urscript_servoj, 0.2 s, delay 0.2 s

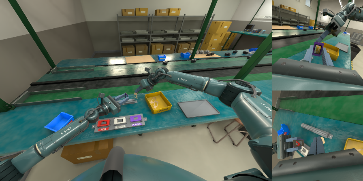R joints 74 42 -81 86 -82 49 7, 576 -106 134, 28 60 -75, 53 -75 -40, 1. L joints 36 32 -60 96 -62 6 -73, 528 -21 135, 54 -84 -4, -84 -54 -3, 29. Torso joints 346. Base. Head -10 40. Camera 113 -15 534, 75 -14 -64, -18 -98 0
servoj([1.2966, 0.7338, -1.4214, 1.4953, -1.4354, 0.8570, 0.1305]) # right
rq_move(252) # right
servoj([0.6352, 0.5652, -1.0526, 1.6789, -1.0894, 0.0983, -1.2660]) # left
rq_move(188) # left
set_torso([0.346])
set_base([0.000, 0.000, 0.0000])
set_head([-0.1807, 0.6989])

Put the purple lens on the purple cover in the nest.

servoj([1.3236, 0.8503, -1.4329, 1.5149, -1.4043, 0.9223, -0.1412]) # right
rq_move(249) # right
servoj([1.2099, 0.6515, -1.7416, 1.7549, -0.8763, -0.1552, -1.1119]) # left
rq_move(198) # left
set_base([0.000, 0.000, 0.0001])
